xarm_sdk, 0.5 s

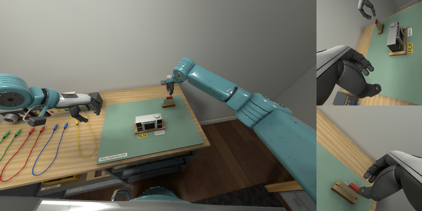R 626 -55 146, 0 0 -100, 98 21 0, 22, tips 15 28 125, 21 65 125, 4 65 125. L 397 294 195, 0 0 -100, -81 59 0, 34, tips 15 -22 124, 21 -71 126, 4 -71 125. Base. Head 2 48. Camera 136 2 556, 67 2 -74, 3 -100 0
right.set_servo_cartesian([626.1, -54.6, 146.3, -179.9, 0.2, 102.0])
right.set_gripper_position(196)
right.move_thumb(15.0, 28.2, 124.6)
right.move_index(21.0, 65.3, 125.4)
right.move_middle(3.8, 65.4, 125.5)
left.set_servo_cartesian([397.4, 294.3, 195.4, -179.9, -0.2, -126.0])
left.set_gripper_position(302)
left.move_thumb(14.9, -22.0, 124.2)
left.move_index(20.9, -71.1, 125.6)
left.move_middle(3.7, -71.0, 125.3)
base.move(0.0, 0.0, 0.0)
head.move(1.5, 47.7)

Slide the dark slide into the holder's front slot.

right.set_servo_cartesian([626.1, -54.3, 110.5, -179.9, -0.3, 102.5])
right.set_gripper_position(197)
right.move_thumb(15.2, 28.0, 124.6)
right.move_index(21.3, 65.0, 126.0)
right.move_middle(3.8, 65.8, 125.9)
left.set_servo_cartesian([397.5, 294.1, 195.0, -180.0, -0.2, -126.0])
left.set_gripper_position(300)
left.move_thumb(15.1, -22.1, 124.3)
left.move_index(21.6, -71.6, 125.4)
left.move_middle(3.7, -70.9, 125.3)
base.move(0.1, 0.1, 0.0)
head.move(1.7, 47.7)
